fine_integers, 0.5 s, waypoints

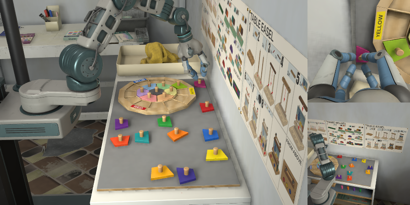R 654 262 66, 34 1 -94, -68 69 -24, 28, tips 0 -24 157, 24 0 157, 0 23 157, -24 0 158. Base. Camera 490 -1137 655, -2 89 -46, 100 1 -3
65424,26248,6637,-11091,25814,-1810,2779,0,-2366,15739,2360,0,15727,0,2313,15720,-2415,0,15767,0,0,0

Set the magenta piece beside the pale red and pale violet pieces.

65663,26274,3923,-11187,25794,-1860,1372,0,-1512,15748,1552,0,15734,0,1566,15726,-1500,0,15772,15,2,0
